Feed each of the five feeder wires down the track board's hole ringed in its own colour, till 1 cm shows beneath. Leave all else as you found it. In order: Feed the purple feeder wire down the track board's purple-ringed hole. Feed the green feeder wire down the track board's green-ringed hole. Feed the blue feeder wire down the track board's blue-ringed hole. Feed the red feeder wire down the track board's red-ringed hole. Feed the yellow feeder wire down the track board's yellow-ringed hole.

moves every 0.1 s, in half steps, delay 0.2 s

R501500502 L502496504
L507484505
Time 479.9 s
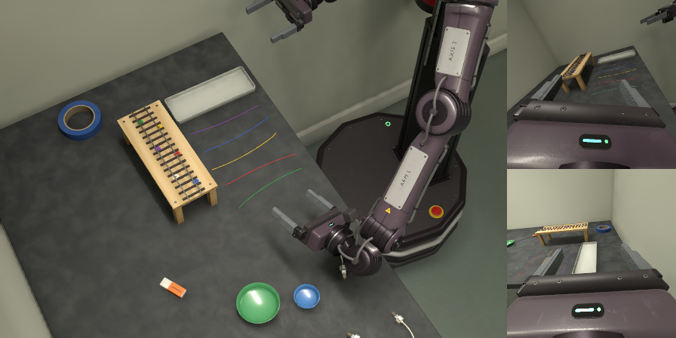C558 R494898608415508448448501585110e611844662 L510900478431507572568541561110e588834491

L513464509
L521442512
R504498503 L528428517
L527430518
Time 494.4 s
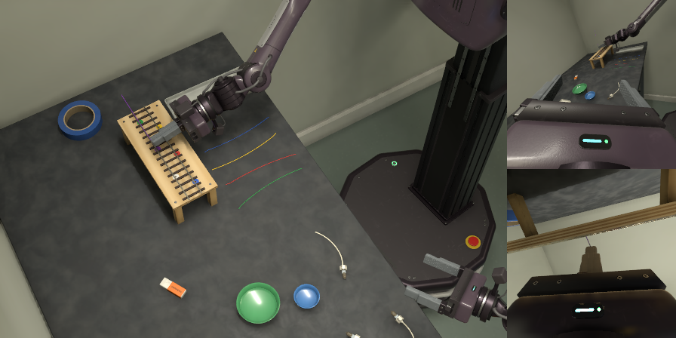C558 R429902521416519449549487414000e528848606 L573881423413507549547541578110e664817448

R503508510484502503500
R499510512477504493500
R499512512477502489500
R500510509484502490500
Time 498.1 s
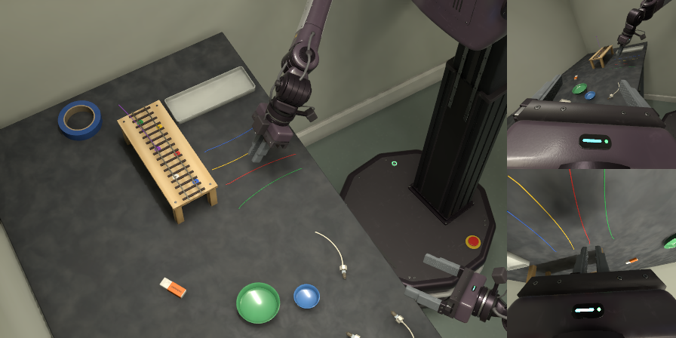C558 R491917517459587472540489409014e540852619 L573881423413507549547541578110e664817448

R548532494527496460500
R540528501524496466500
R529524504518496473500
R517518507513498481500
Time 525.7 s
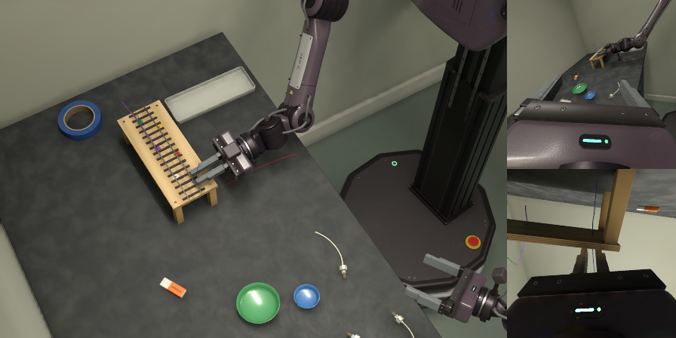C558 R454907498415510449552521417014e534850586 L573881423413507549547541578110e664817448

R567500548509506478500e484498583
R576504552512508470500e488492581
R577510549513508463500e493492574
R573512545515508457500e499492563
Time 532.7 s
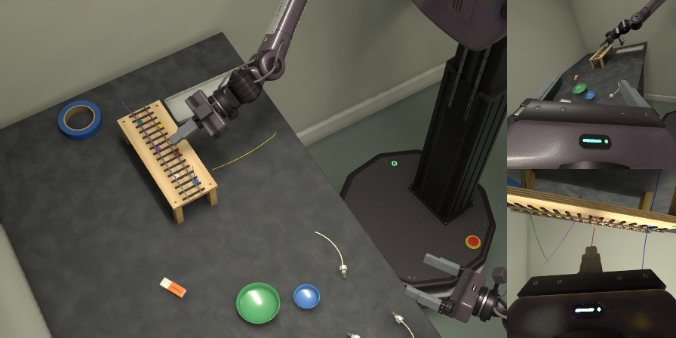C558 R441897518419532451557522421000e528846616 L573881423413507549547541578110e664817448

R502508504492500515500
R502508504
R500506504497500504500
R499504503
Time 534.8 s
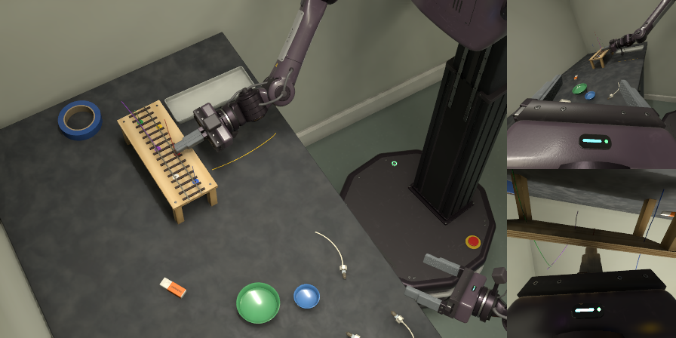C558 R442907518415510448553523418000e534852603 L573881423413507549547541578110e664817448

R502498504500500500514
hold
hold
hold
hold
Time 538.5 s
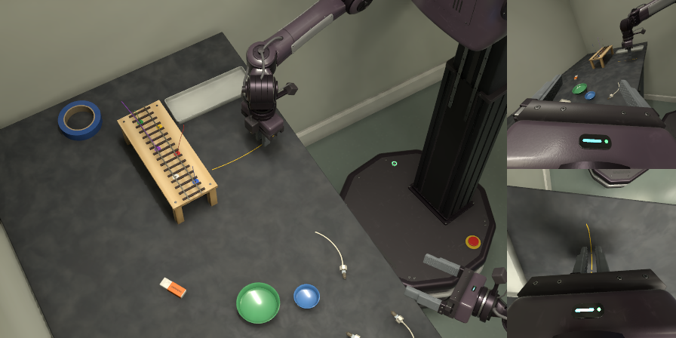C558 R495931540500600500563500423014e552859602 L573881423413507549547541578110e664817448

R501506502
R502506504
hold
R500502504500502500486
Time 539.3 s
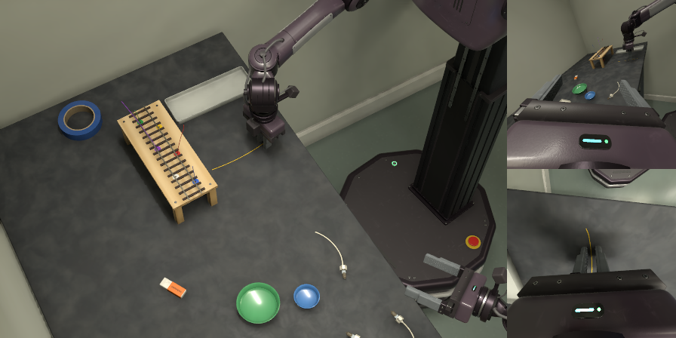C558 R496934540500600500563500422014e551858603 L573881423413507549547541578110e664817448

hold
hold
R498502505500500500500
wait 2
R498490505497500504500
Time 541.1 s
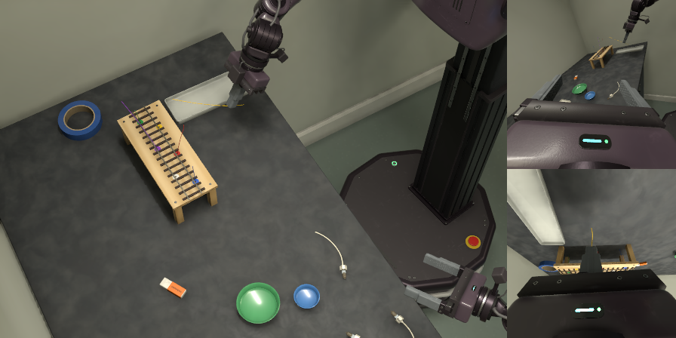C558 R473904550457585471557501418000e554852632 L573881423413507549547541578110e664817448

R420468501478504528500
R416476492479504530500
R413482484479504530500
R411490476481504529500
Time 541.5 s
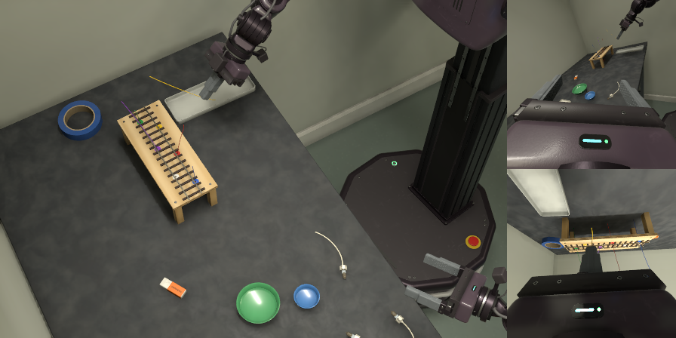C558 R456896550439568460555500416000e551848639 L573881423413507549547541578110e664817448

R412498469480506527500
R424506466481504525500
R438512468485502520500
R457512476489502514500
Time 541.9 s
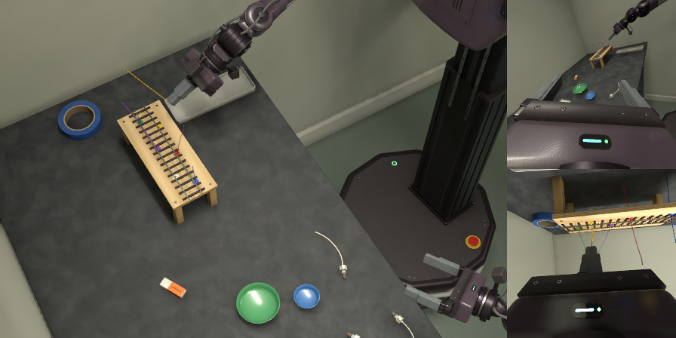C558 R437895544425547454552499415000e546851630 L573881423413507549547541578110e664817448

R474510484493502508500
R489506492
R497500499498500501500
hold
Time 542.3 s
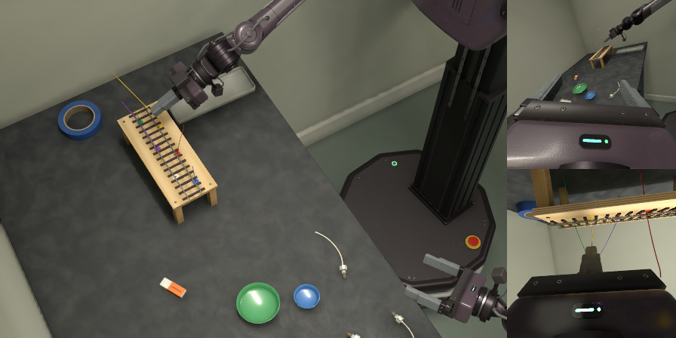C558 R428897539420536452551498414000e541853620 L573881423413507549547541578110e664817448

hold
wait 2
R499500503
hold
R501500502
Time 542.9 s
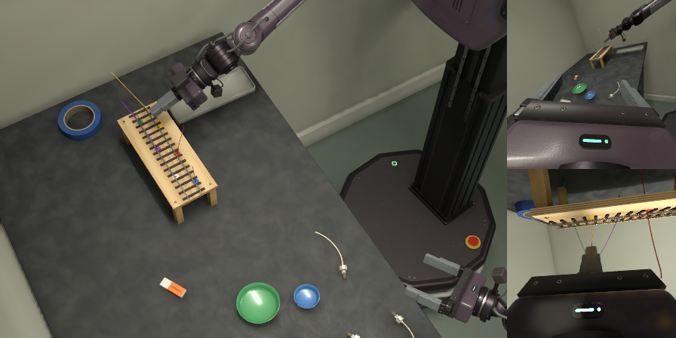C558 R428897539420536451551498414000e541853619 L573881423413507549547541578110e664817448

hold
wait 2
R499506503497500512500
R499512503493500523500
R503512501493498523500
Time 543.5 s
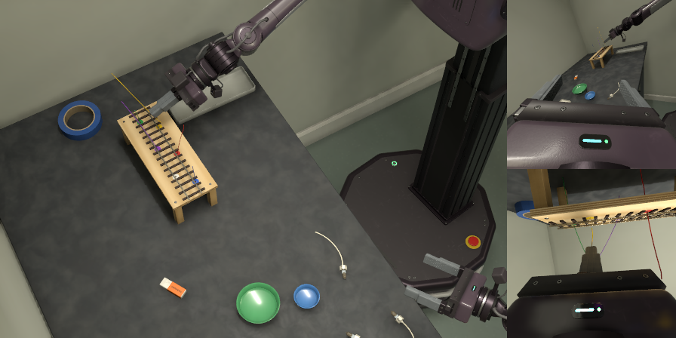C558 R428898539420536451551498414000e541853619 L573881423413507549547541578110e664817448

R503508501493498519500
R502508504496500511500
R502506504
R499504503
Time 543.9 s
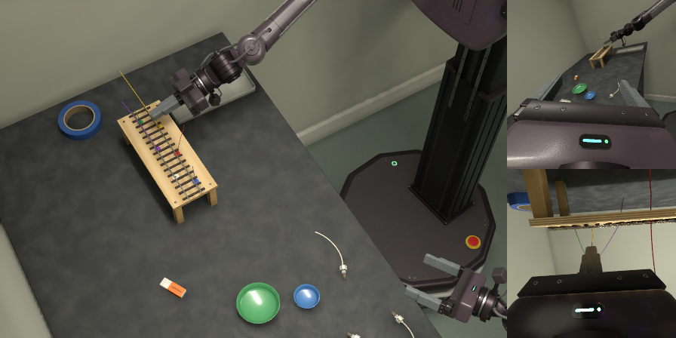C558 R428900539416521449552502415000e542854615 L573881423413507549547541578110e664817448

R501504502
R502504504
R502504504
hold
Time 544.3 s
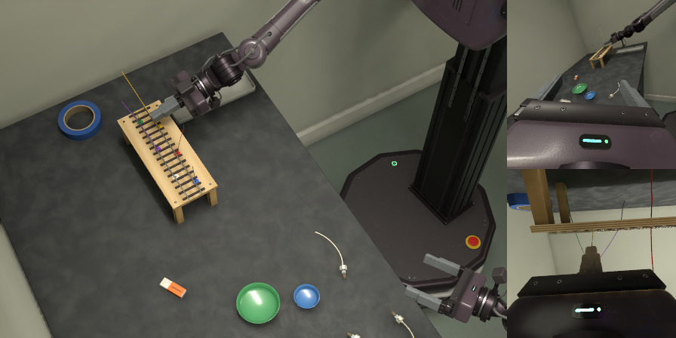C558 R427902539416519450552503415000e542854614 L573881423413507549547541578110e664817448

hold
R503502505491500504500
R504506509484502508500
R505508506492500511500
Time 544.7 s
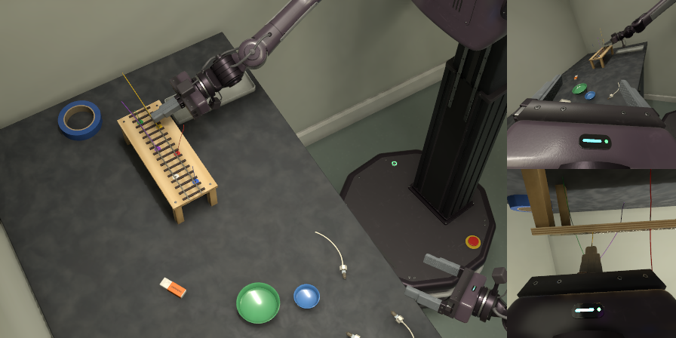C558 R428902539416519450552503415000e542854614 L573881423413507549547541578110e664817448

R505508502507498514500
R508512498514498515500
R506514499517498512500
R504510500512498507500
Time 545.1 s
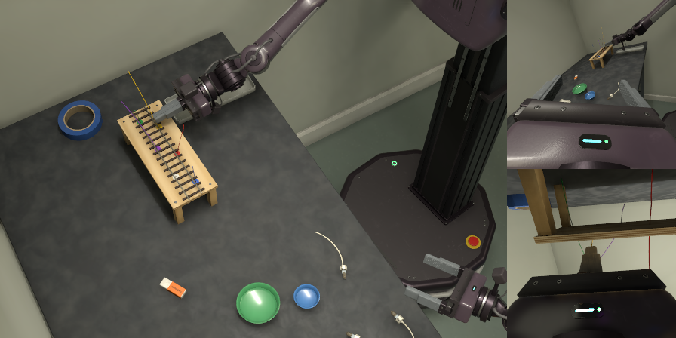C558 R429904539415510449552504415000e542855611 L573881423413507549547541578110e664817448

R502506504507500505500
hold
hold
hold
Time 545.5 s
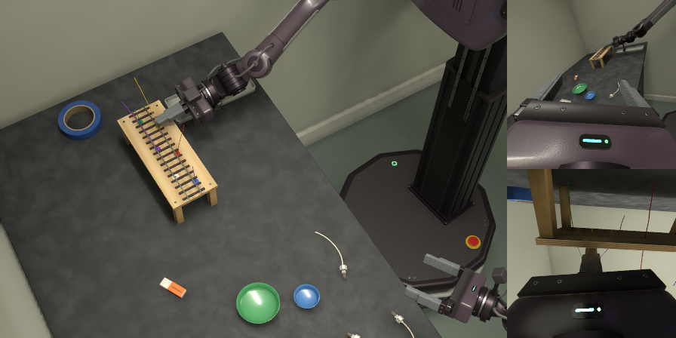C558 R430907539415509449552515416000e541855609 L573881423413507549547541578110e664817448

hold
R501498502500500500514
hold
hold
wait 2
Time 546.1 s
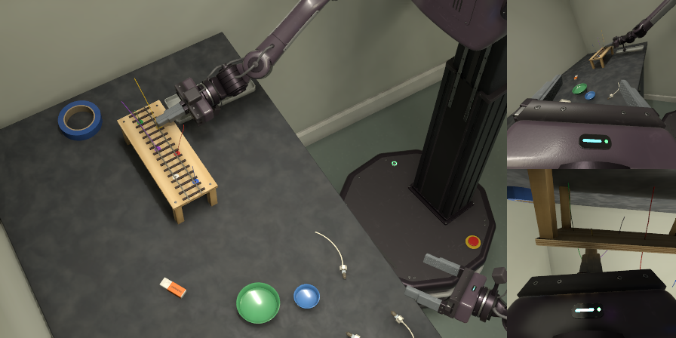C558 R430907539415509449552516416000e541855609 L573881423413507549547541578110e664817448

hold
R503500505499500498500
R520500515498500496500
R542500527497502495500
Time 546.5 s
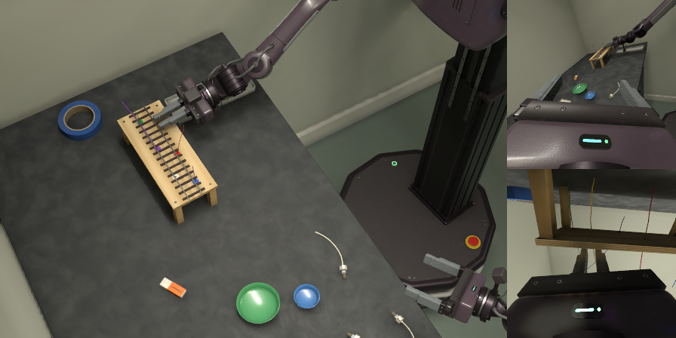C558 R430907539415509449552516416014e541855609 L573881423413507549547541578110e664817448

R568500536495502489500e547504562
R587498538493502486540
R588498531493502486540
R578496520493502486540
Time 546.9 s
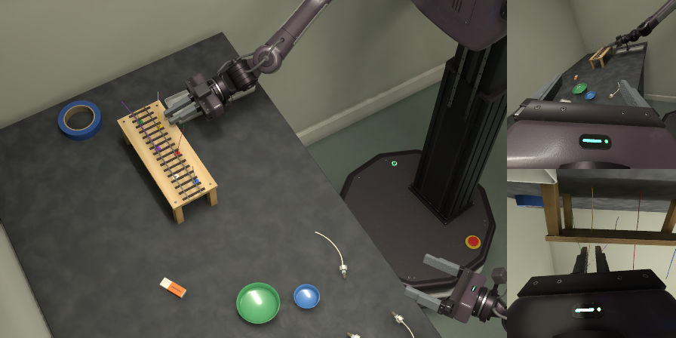C558 R438907543415513449552511415014e549856618 L573881423413507549547541578110e664817448

R557496508495502489540
R538498501497500493540
R520500499498500496540
R505500502499500498540
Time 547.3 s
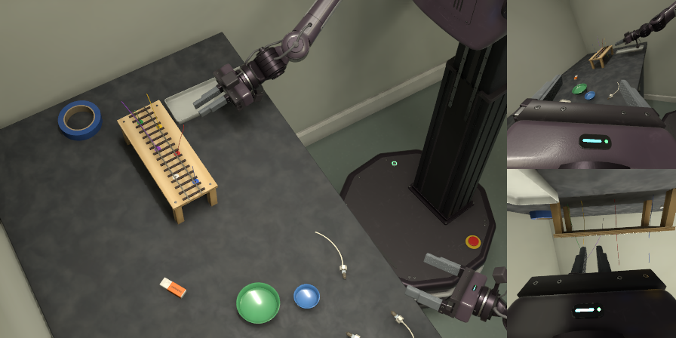C558 R455906548416520450551502414025e561855629 L573881423413507549547541578110e664817448

R501498502498500501540
R502498504498500501540
R501498502500500500540
R499498503500500500532
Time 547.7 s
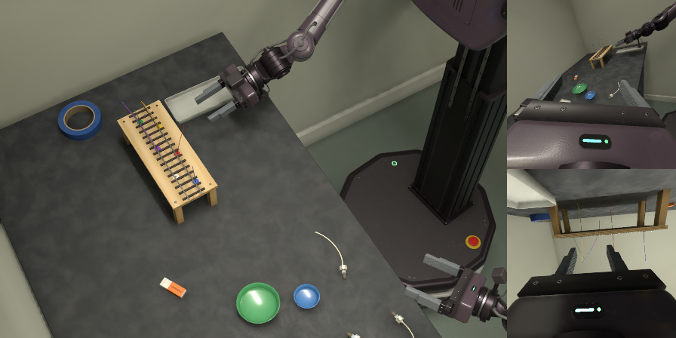C558 R458906547416521450551500414064e562855630 L573881423413507549547541578110e664817448

hold
hold
hold
hold
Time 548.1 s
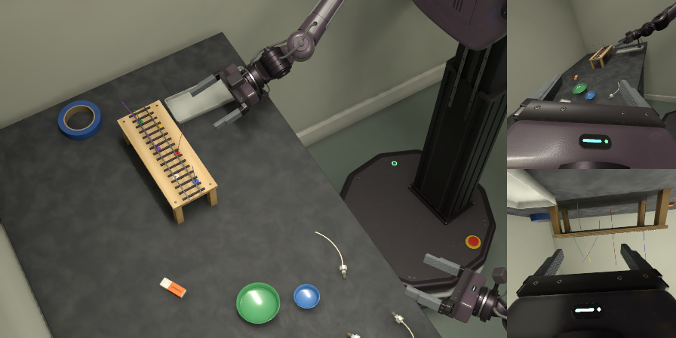C558 R458906547416521450551500414110e562855630 L573881423413507549547541578110e664817448

hold
hold
hold
R501500502
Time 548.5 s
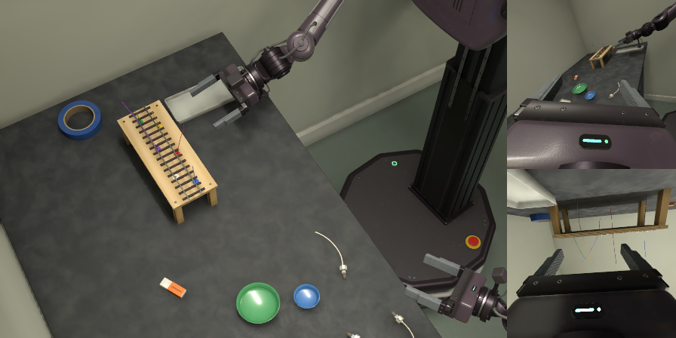C558 R458906547416521450551500414110e562855630 L573881423413507549547541578110e664817448

hold
hold
hold
hold
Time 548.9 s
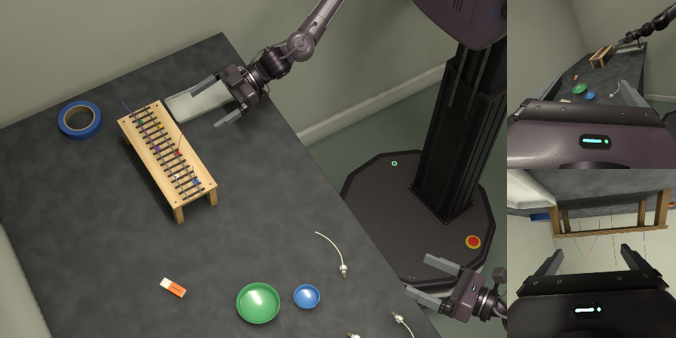C558 R458906547416521450551500414110e562855630 L573881423413507549547541578110e664817448

hold
hold
hold
hold
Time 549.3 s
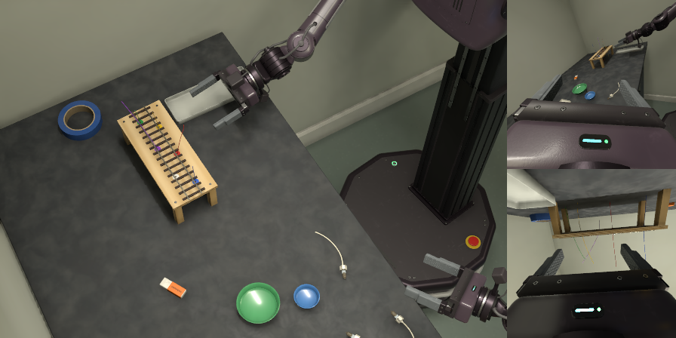C558 R458906547416521450551500414110e562855630 L573881423413507549547541578110e664817448

done
